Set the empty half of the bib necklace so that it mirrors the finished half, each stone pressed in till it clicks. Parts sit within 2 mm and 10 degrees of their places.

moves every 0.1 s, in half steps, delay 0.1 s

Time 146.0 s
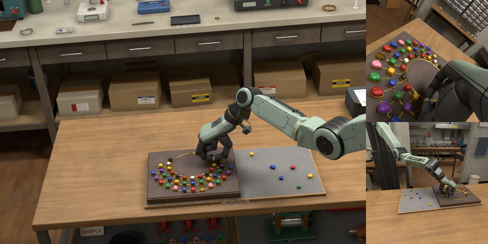C534 R508795624500600500400500507000t523543628i525569630m508554576r487552567e592732560

R500502503
hold
R500504500
R500508500t501506498i501493497
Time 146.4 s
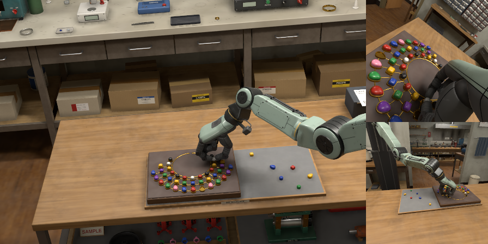C534 R508795625500600500400500507000t523543628i525569630m508554576r487552567e592732560

Rt500502499i500498499
Rt500499500i500501500
hold
Rt500499500i500501500
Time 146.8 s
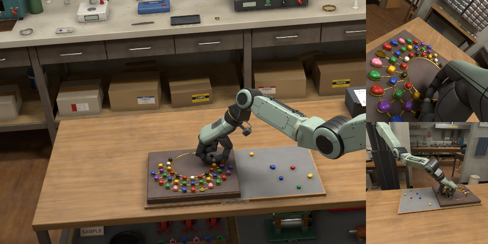C534 R508796625500600500400500507001t522542629i525570631m508554576r487552567e592731560

Ri500501500
Rt500497500i500503500
hold
Rm500500501r500500501
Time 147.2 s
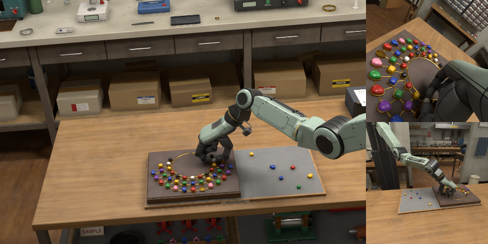C534 R508796625500600500400500507004t522540629i525572631m508554576r487552567e592731560

Rm500499506r500498505
R500498500t500502500i500499500m500498509r500499506
R500488500t500502500i499499500m500498509r500499506
R500480500i500498500m500500508r500498508
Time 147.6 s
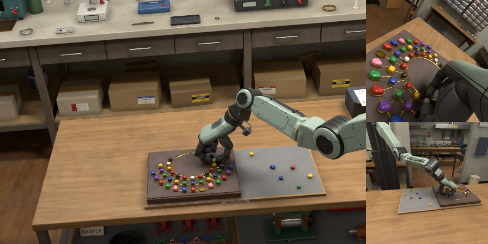C534 R508796625500600500400500507004t522539629i525573631m508552583r487551572e592731560

R500484500t500504500i500495500
R500492500t500504500
Ri501495500
R499502502t500503500i501495500
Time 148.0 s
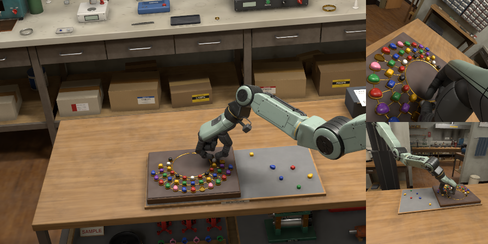C534 R508793625500600500400500507000t522543629i524569631m508553589r487548579e592732560

R500506500t500503500i501495500
R500506500t500504500i500496500
R501510498t500504500
R501512498t500504500
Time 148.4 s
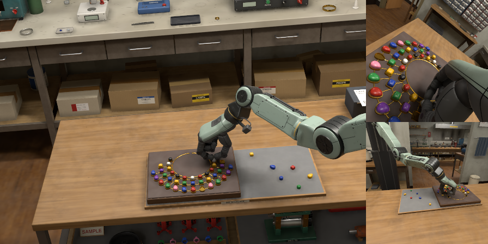C534 R508794625500600500400500507000t522547629i525563631m508553589r487548579e592731560

R501518498t500502499i500497499
R501524498t501505497i501494497m500500497r500500497
R501530498t501508495i502490495m500500496r500500496
R503532497
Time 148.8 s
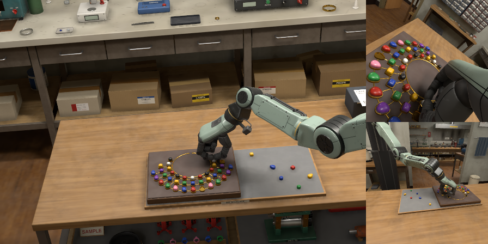C534 R508794625499600501400499507000t522547628i525563630m508553588r487548578e592731560

Rm500500496r500500497
R505530497m500500496r500500497
Rr500500497
Rm500500496r500501497
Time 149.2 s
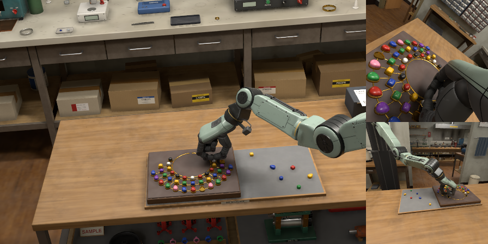C534 R508795625499600501400499507000t523548626i526562629m508553583r487548574e591731561

R507526495i501492498r500501497
R514506499498496499500t500503499i500497499m500499500r500500501
R525486505498494499500t500496501i499506501m500499506r500499505
R546484517500490497500t500490502i498513502m500499509r500499507
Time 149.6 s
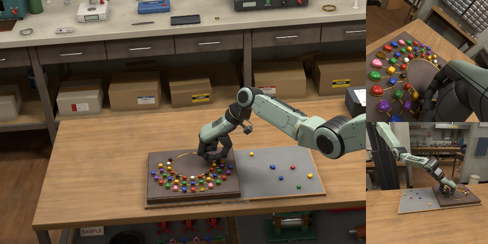C534 R509794625500600500400500505000t522548627i526562629m508552580r487549572e592731560

R565492525500486500500t500490502m500500504r500500507
R578506531500482500500t500493501m500500503
R583514535500480500500m500501502
R578516534498480499500
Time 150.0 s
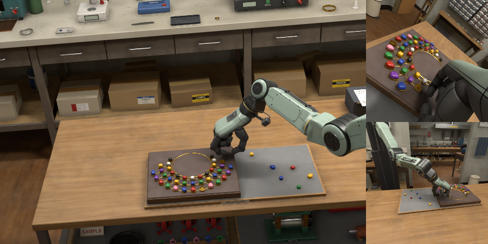C534 R524794631500600501400500494006t522538629i524575631m508552587r487549580e598732564

R571518530498482499500
R558516525500486500500
R546518517500490500500
R528518510500492500500
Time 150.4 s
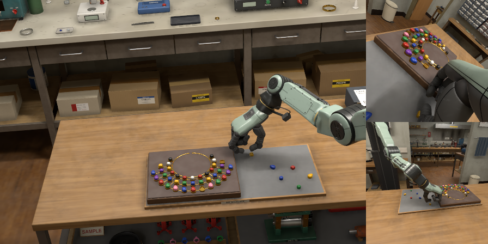C534 R538798637499600500402499482007t522538629i524575631m508553589r487549580e605729570

R513516506
R503510503
R500504500
hold
